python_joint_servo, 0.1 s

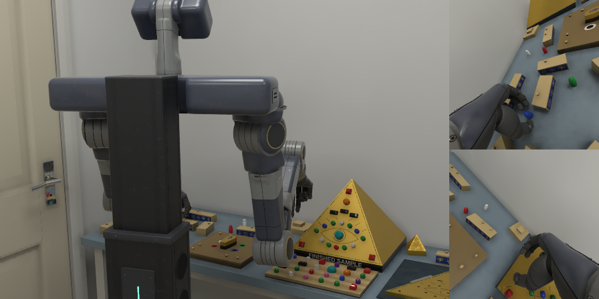R joints 30 11 -24 120 7 -93 -2, 442 -227 931, 0 0 -100, 100 0 0, 40, tips 15 19 125, 23 74 125, 7 74 125, -10 40 66, -21 39 60. L joints 19 41 -8 54 40 -83 -73, 590 231 827, 0 0 -100, -51 86 0, 28, tips 15 -26 124, 24 -69 125, 6 -68 125, -10 -40 66, -21 -39 59. Torso joints 607. Base. Camera -1164 -520 1423, 94 30 -18, 30 -95 -2
right.servo_j([0.523, 0.189, -0.425, 2.103, 0.128, -1.626, -0.027])
right.gripper.move(0.040)
right.move_thumb(0.015, 0.019, 0.125)
right.move_index(0.023, 0.074, 0.125)
right.move_middle(0.007, 0.074, 0.125)
right.move_ring(-0.010, 0.040, 0.066)
right.move_little(-0.021, 0.039, 0.060)
left.servo_j([0.334, 0.721, -0.138, 0.941, 0.706, -1.452, -1.266])
left.gripper.move(0.028)
left.move_thumb(0.015, -0.026, 0.124)
left.move_index(0.024, -0.069, 0.125)
left.move_middle(0.006, -0.068, 0.125)
left.move_ring(-0.010, -0.040, 0.066)
left.move_little(-0.021, -0.039, 0.059)
torso.move(0.607)
base.move(0.000, 0.000, 0.000)

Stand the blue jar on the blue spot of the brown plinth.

right.move_middle(0.007, 0.074, 0.126)
right.move_little(-0.022, 0.039, 0.059)
left.servo_j([0.332, 0.716, -0.138, 0.935, 0.706, -1.441, -1.272])
left.gripper.move(0.022)
left.move_thumb(0.015, -0.031, 0.123)
left.move_index(0.024, -0.066, 0.125)
left.move_middle(0.006, -0.065, 0.125)
left.move_ring(-0.010, -0.040, 0.065)
